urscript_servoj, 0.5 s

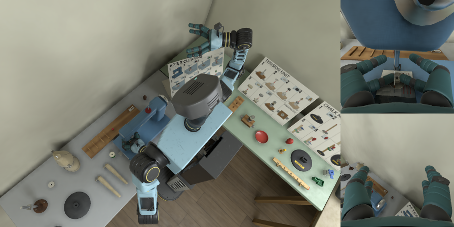R joints 12 61 66 142 -65 89 -79, 303 -266 619, 78 56 -28, 61 -79 10, 112, tips 19 -66 131, 19 66 131, -19 66 131, -19 -66 131. L joints -37 27 -40 111 88 49 15, 322 149 74, 95 6 -30, 6 -100 0, 42, tips 19 31 126, 19 -27 119, -19 -12 108, -19 12 107. Torso joints 810. Base. Camera -2 308 1290, 18 -35 -92, -73 -68 12
servoj([0.2150, 1.0644, 1.1470, 2.4705, -1.1399, 1.5464, -1.3719]) # right
rq_move(0) # right
set_thumb([0.019, -0.066, 0.131]) # right
set_index([0.019, 0.066, 0.131]) # right
set_middle([-0.019, 0.066, 0.131]) # right
set_ring([-0.019, -0.066, 0.131]) # right
servoj([-0.6381, 0.4672, -0.6966, 1.9435, 1.5359, 0.8595, 0.2558]) # left
rq_move(159) # left
set_thumb([0.019, 0.031, 0.126]) # left
set_index([0.019, -0.027, 0.119]) # left
set_middle([-0.019, -0.012, 0.108]) # left
set_ring([-0.019, 0.012, 0.107]) # left
set_torso([0.810])
set_base([0.000, 0.000, 0.0000])

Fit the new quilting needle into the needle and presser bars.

servoj([-0.6569, 0.4753, -0.7032, 1.9545, 1.5198, 0.8722, 0.2645]) # left
set_index([0.019, -0.027, 0.118]) # left
set_middle([-0.019, -0.001, 0.100]) # left
set_ring([-0.019, 0.003, 0.101]) # left
set_base([0.000, 0.000, 0.0001])
